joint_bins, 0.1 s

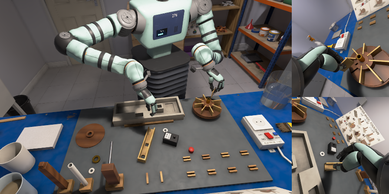R joints 52 87 -67 130 55 -58 83, 429 -279 133, 0 0 -100, 98 18 0, 16, tips 12 25 105, 17 54 106, 3 53 105. L joints 37 13 -42 115 59 -158 140, 443 70 124, 5 0 -100, -89 -46 -4, 0, tips 12 -34 104, 18 -46 105, 3 -46 105. Torso joints 253. Base. Camera 887 -469 650, -71 27 -66, 41 91 -7

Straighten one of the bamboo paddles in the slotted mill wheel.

128 128 128 128 128 128 128 52 128 128 128 128 128 128 128 128 128 132 135 122 128 130 136 127 0 128 128 128 128 128 128 128 128 128 128 128 128 128
